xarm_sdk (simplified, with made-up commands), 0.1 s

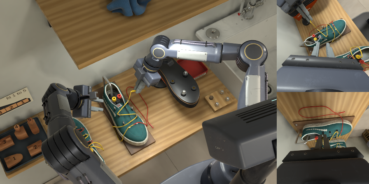R 534 -73 952, 0 42 -91, -100 0 0, 4. L 521 101 1000, -1 -62 -79, -79 49 -37, 22. Base. Camera -103 317 2135, 45 -28 -85, -52 -86 1
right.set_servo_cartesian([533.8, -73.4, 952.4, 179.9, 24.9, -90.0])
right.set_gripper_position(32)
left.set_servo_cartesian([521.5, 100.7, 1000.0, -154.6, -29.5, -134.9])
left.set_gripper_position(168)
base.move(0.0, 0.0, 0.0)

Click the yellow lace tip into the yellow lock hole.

right.set_servo_cartesian([533.5, -51.6, 955.8, 180.0, 33.8, -90.0])
right.set_gripper_position(1)
left.set_servo_cartesian([526.0, 74.0, 1000.8, -163.7, -38.8, -116.2])
left.set_gripper_position(214)
base.move(-0.2, 0.2, 0.0)
